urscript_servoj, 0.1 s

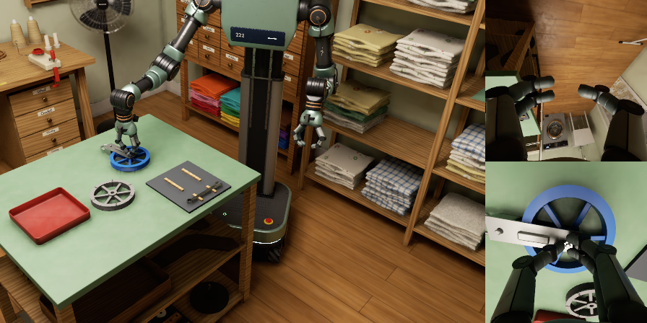R joints 23 25 67 23 -92 -92, 524 -440 52, 0 0 -100, 13 99 0, 2, tips 0 -11 145, 12 8 147, -12 8 147. L joints -8 12 125 11 -94 -110, 442 272 137, 38 0 -93, 42 89 17, 32, tips 0 25 129, 12 -24 131, -12 -24 130. Torso joints 786. Base. Camera 1990 300 1087, -82 -15 -56, -20 98 4
servoj([0.4097, 0.4408, 1.1677, 0.3999, -1.6124, -1.6041]) # right
rq_move(252) # right
set_thumb([0.000, -0.011, 0.145]) # right
set_index([0.012, 0.008, 0.147]) # right
set_middle([-0.012, 0.008, 0.147]) # right
servoj([-0.1360, 0.2133, 2.1789, 0.1868, -1.6408, -1.9195]) # left
rq_move(190) # left
set_thumb([0.000, 0.025, 0.129]) # left
set_index([0.012, -0.024, 0.131]) # left
set_middle([-0.012, -0.024, 0.130]) # left
set_torso([0.786])
set_base([0.000, 0.000, 0.0000])

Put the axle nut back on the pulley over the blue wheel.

servoj([0.4020, 0.4434, 1.1785, 0.4054, -1.6171, -1.0780]) # right
rq_move(255) # right
set_thumb([0.000, -0.006, 0.143]) # right
set_index([0.012, 0.004, 0.145]) # right
set_middle([-0.012, 0.004, 0.145]) # right
set_thumb([0.000, 0.025, 0.130]) # left
set_index([0.012, -0.024, 0.130]) # left
set_base([0.000, 0.000, 0.0002])
